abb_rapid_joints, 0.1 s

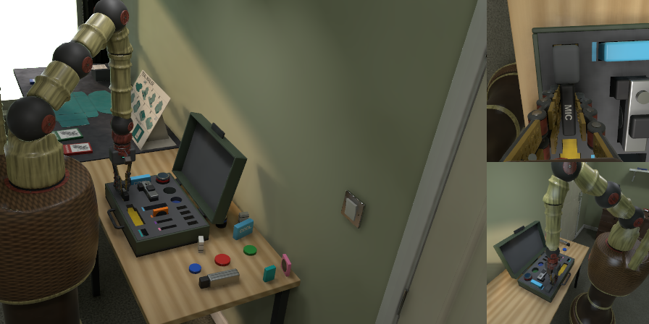R joints -33 57 -5 126 0 1 -51, 406 247 103, 0 0 -100, 99 -11 0, 19. Torso joints 438. Base. Camera -272 -1371 1209, 54 69 -48, 82 -57 10
MoveAbsJ [-33.2,57.3,-5.4,126.5,0.1,1.1,-50.6], vmax, fine, tool0;
g_MoveTo 19.5;
Set_torso [437.6];
Set_base [0.0,0.0,0.0];

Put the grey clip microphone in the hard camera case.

MoveAbsJ [-33.1,57.8,-5.1,126.2,0.3,0.6,-50.8], vmax, fine, tool0;
g_MoveTo 11.4;
Set_base [0.0,0.2,0.0];
